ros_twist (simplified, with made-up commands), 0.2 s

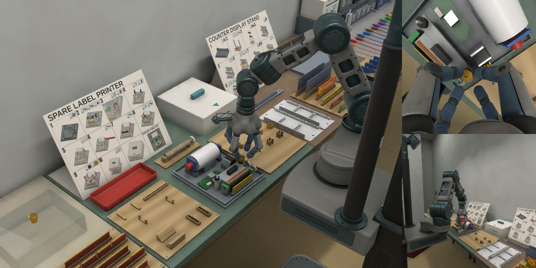R 381 56 92, -1 0 -100, 6 -100 0, 35, tips 0 -27 157, 27 0 157, 0 27 157, -27 0 157. Base. Camera -374 1217 1130, 51 -64 -58, -77 -64 2

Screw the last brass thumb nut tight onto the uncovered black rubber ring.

twist: {linear: {x: 0.058, y: -0.223, z: 0.029}, angular: {x: 0.00, y: -0.01, z: 1.37}}
gripper: {position: 0.035}
thumb: {thumb_x: 0.000, thumb_y: 0.000, thumb_z: 0.000}
index: {index_x: 0.000, index_y: 0.000, index_z: 0.000}
middle: {middle_x: 0.000, middle_y: 0.000, middle_z: 0.000}
ring: {ring_x: 0.000, ring_y: 0.000, ring_z: 0.000}
cmd_vel: {linear: {x: 0.000, y: 0.000}, angular: {z: 0.00}}
